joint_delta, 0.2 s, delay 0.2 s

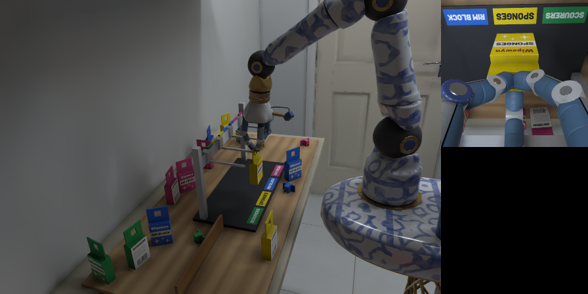R joints -29 6 -32 119 3 50 -64, 437 -12 210, 9 -2 -100, 52 86 3, 1, tips 0 -8 146, 7 3 146, -9 5 147. Torso joints 582. Base. Camera 147 926 673, 36 -83 -42, -93 -37 -7

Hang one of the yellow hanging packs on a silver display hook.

R507588480403565526447499t499506497i490496494m512493493 B500500500
